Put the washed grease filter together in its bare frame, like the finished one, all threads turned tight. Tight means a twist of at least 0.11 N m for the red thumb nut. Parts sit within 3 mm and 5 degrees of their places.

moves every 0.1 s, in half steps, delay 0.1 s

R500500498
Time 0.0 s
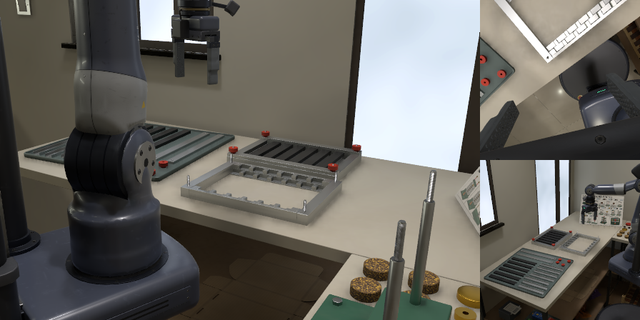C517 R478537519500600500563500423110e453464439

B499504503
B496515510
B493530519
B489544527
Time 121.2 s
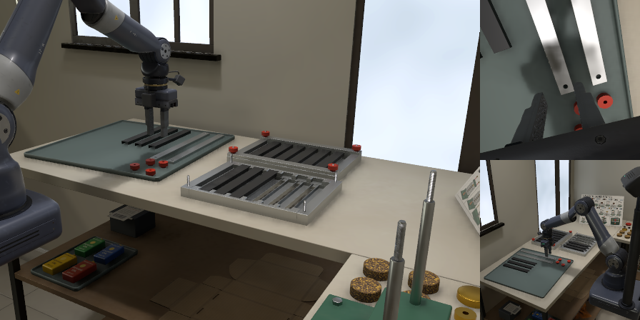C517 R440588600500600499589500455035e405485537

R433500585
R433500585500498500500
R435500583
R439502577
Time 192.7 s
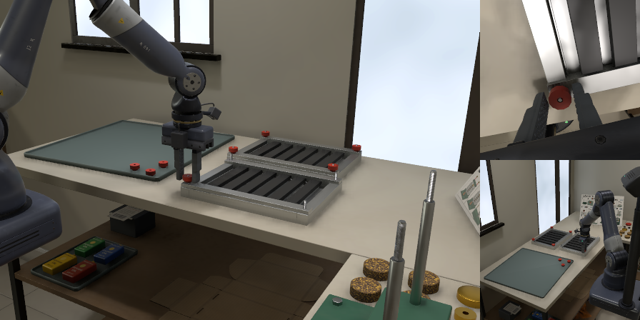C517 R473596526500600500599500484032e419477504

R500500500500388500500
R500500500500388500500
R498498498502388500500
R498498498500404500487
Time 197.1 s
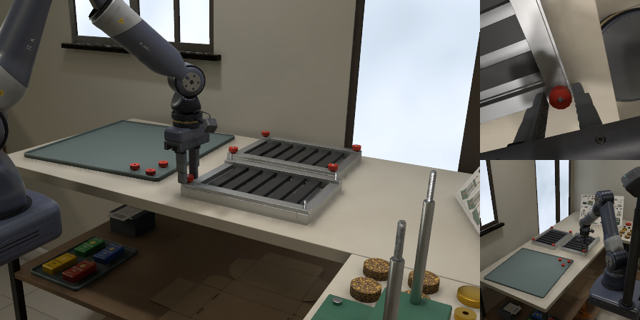C517 R473596526500600500465500406032e419477504

R500500500500388500500
R498500500500388500500
R498500500500388502500
R500498500500390502500
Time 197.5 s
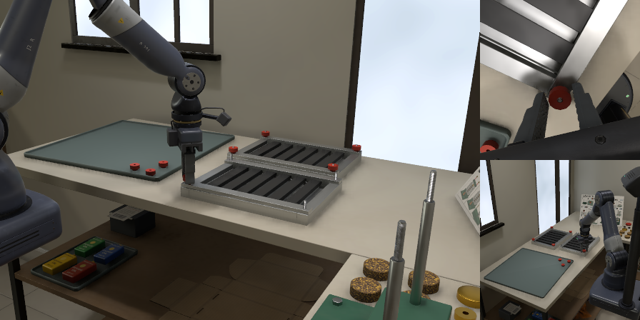C517 R473597526500600500546500411032e419477504

R500498500500388500500
R500500500500390500500
R498500498500388500500
R498500498500388500500
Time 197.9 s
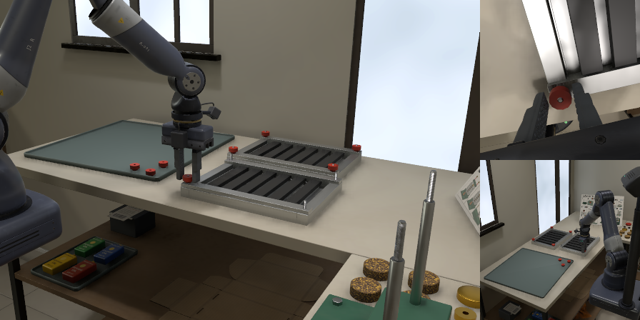C517 R473596526500600500597500474032e419477504

R500498498500388500500
R500498500500390502500
R500500500500390502500
R498500500502404500487
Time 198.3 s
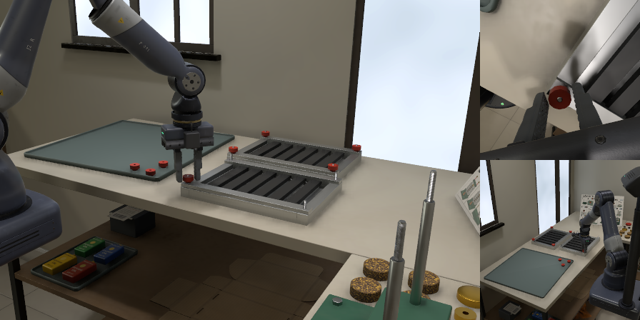C517 R473596526500600500578500562032e420477504

R500498500500480500500
R500498498500564500500
R500498500500604498500
R500498498500612498500
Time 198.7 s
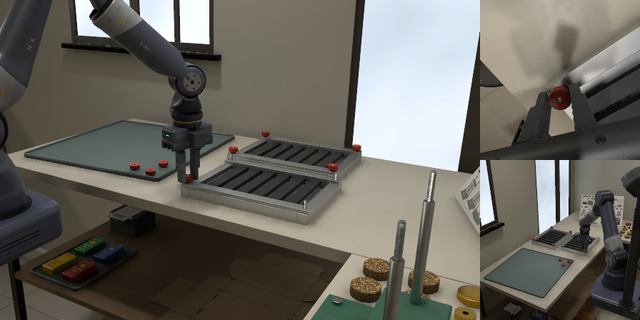C517 R473597526500600500591500542025e419477504

R500498498500612500500
R500498498500614500490
R500498498500614500500
R498498498500612500500
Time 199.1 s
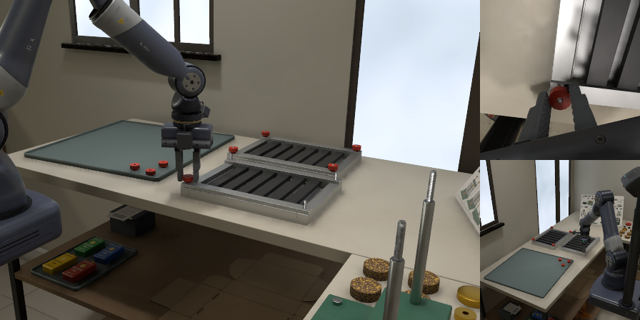C517 R473597526500600500595500470025e419477504

R498498498500610500500
R498498500500612500500
R498498500498614500500
R498498500498612500500
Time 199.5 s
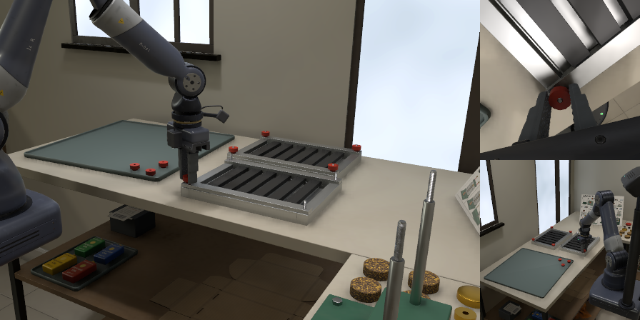C517 R473597526500600500532500405025e420477504

R498498500500610500500
R498498500500610500500
R498498500500612498500
R498498500500612498500
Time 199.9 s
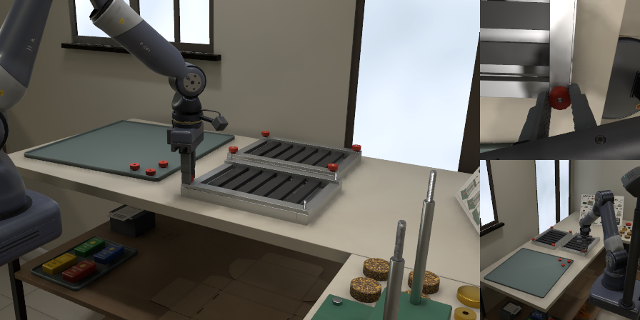C517 R473597526500600500452500412025e419477504

R498498500500612500500
R498498500500612500500
R498498500500612500500
R498498500500612500500
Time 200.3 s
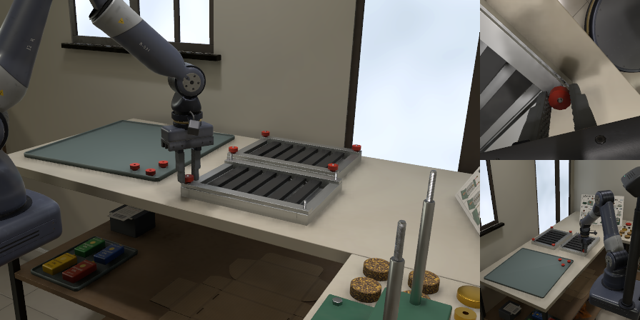C517 R473597526500600500406500466025e419477504

R498498500500612500500
R500498500500614500500
R500498500500612500500
R500498500498604500500
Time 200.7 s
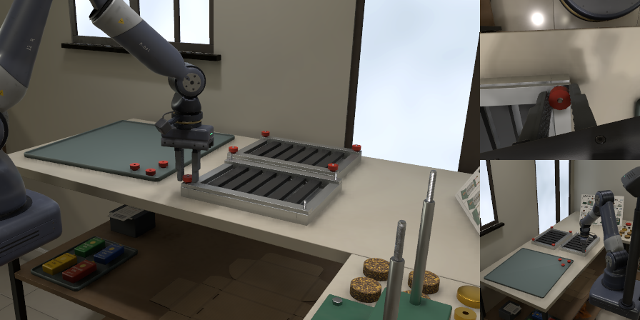C517 R473597526500600500412500547025e420477504

R500498500498566500500
R500498500500524498500
R500498500500504498500
hold
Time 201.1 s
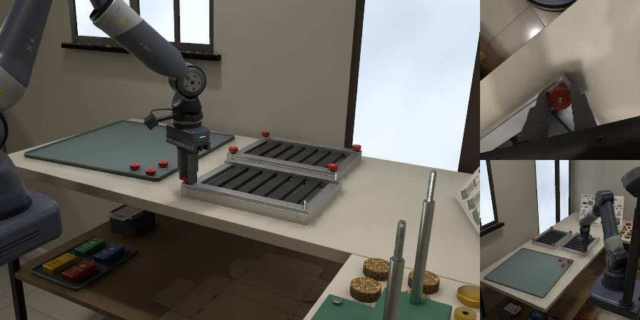C517 R473597526500600500436500577025e420477504

R500498500500492500510
R500498500500454500507
R500498500500412500500
R498498500500392500500
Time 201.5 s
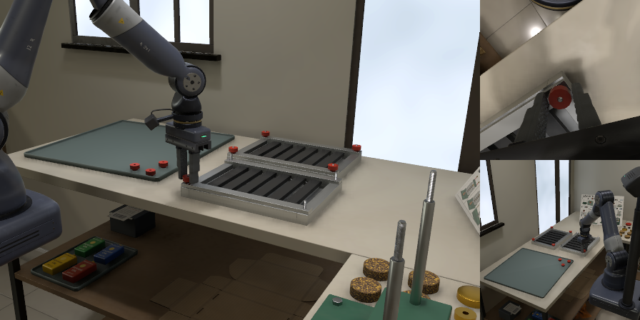C517 R473596526500600500420500561032e419477504

R498498500500388500500
R498500498500388500500
R500500498500388502500
R500500498500388502500
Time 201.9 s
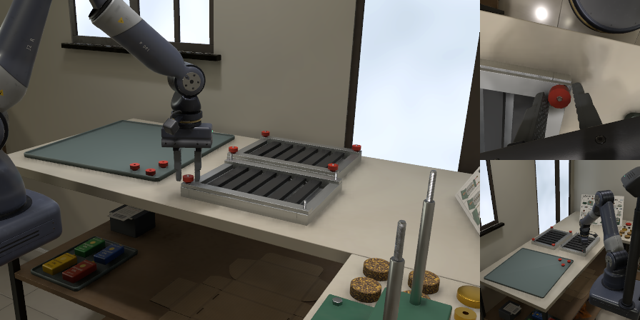C517 R473596526500600500404500473032e419477504

R500500500500388500500
R498500500502390500500
R498498500500388502500
R500498498500388502500
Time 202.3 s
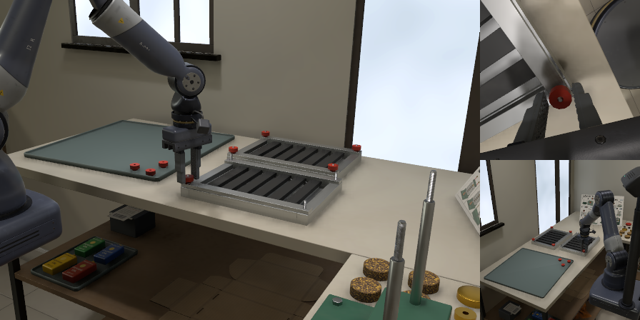C517 R473596526500600500456500410032e419477504

R500500500500388500500
R500500500502390500500
R498498500500388500500
R500498498500388500500
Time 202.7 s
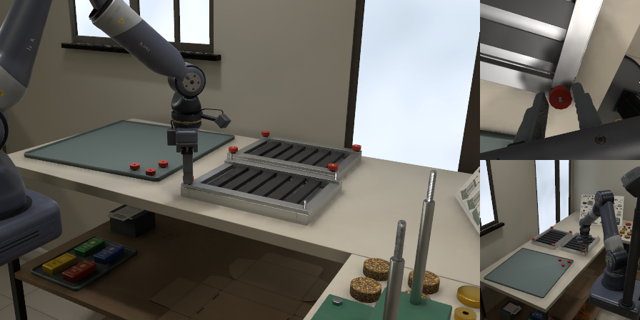C517 R473597526500600500526500403032e419477504

R498500500500388500500
R500500498500388502500
R500498500500388502500
R500498500500390500500
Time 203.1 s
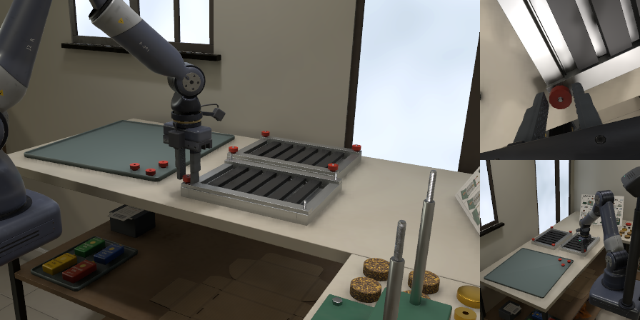C517 R473596526500600500593500464032e420477504

R498500500500388500500
R498500498500388500500
R500500498502388500500
R500498500502388500500
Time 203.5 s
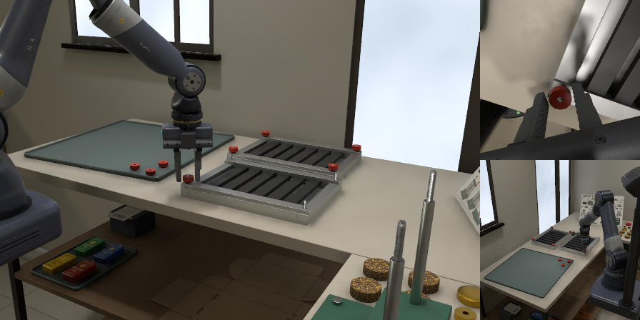C517 R473597526500600500589500545032e419477504

R498498500500404500487
R498498500500480500500
R500500498500562500500
R500500500500604500500
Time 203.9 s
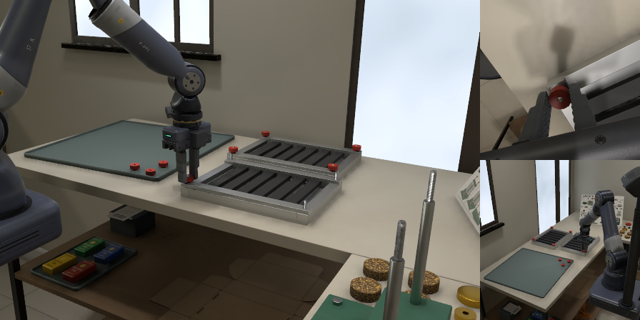C517 R473596526500600500580500559025e419477504

R500500500500612500500
R500500498500612500492
R500500498498610500500
R500500498498610500500
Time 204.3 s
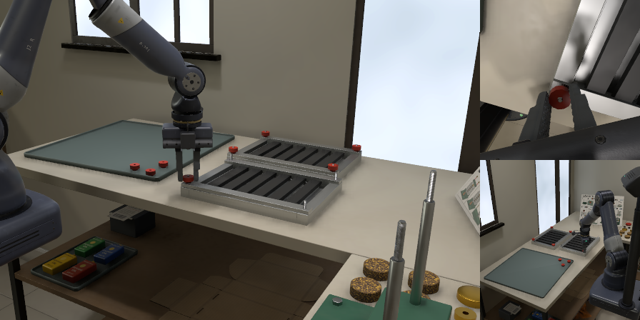C517 R473596526500600500600500491024e419477504

R498500498500612500500
R498500500500612498500
R498500500500612498500
R498500500500614500500
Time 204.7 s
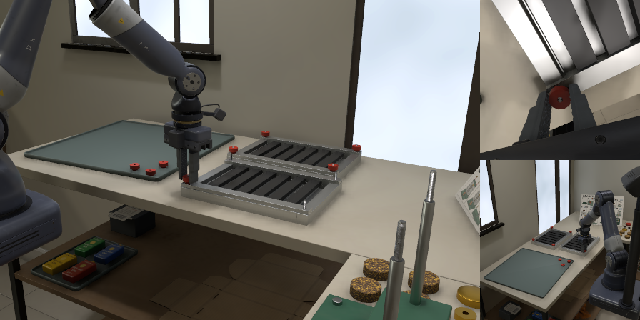C517 R473596526500600500561500421024e419477504

R498500500500614500500
R498500500500612500500
R498500500500610500500
R498498500500612500500
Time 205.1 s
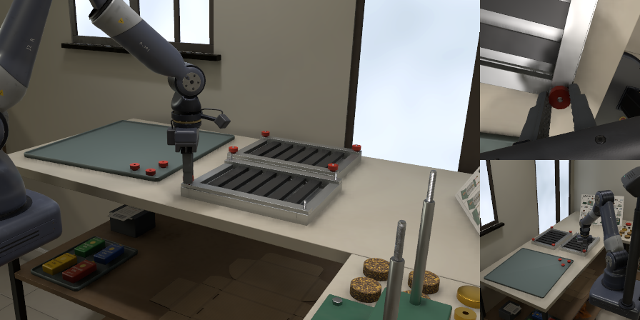C517 R473596526500600500472500404024e419477504

R498498500500612500500
R498498500500612500500
R498498500500612500500
R498498500500612500500
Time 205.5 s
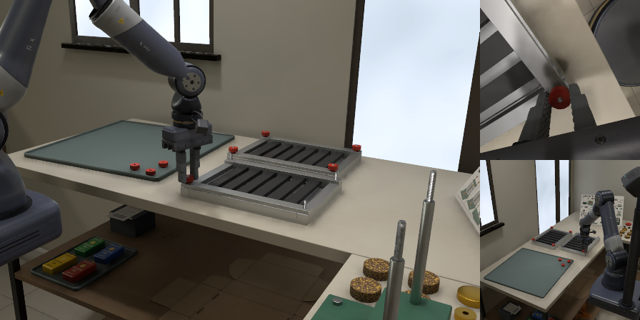C517 R473597526500600500415500447024e419477504

R498498500500612500500
R500498500500612500500
R500498500500614500500
R500498500498614498500
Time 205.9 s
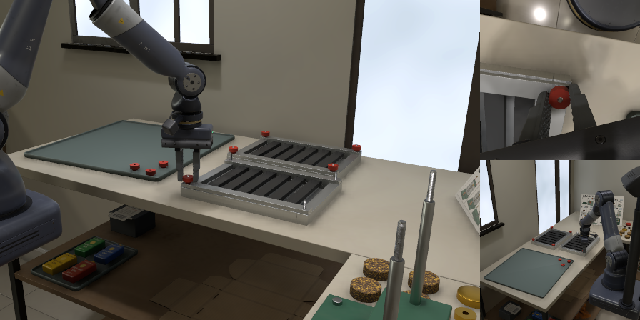C517 R473597526500600500407500537024e420477504

R500498500498604498500
R500498500500564500500
R500498500500524500500
hold
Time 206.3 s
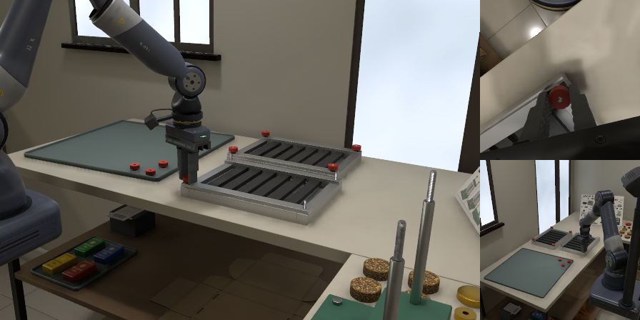C517 R473597526500600500436500577024e420477504

hold
R500498500500456500510
R500498500500414500508
R498500500500396500500
